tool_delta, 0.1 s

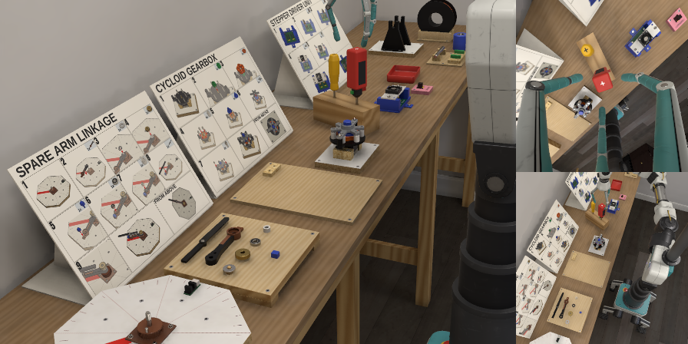R 229 520 1816, -1 100 1, 96 1 -28, 86, tips 0 -50 200, 43 25 200, -43 25 200. Camera 770, -3 44 90, 100 6 0

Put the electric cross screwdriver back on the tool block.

R500500477500499500499t500500500i500500500m500500500
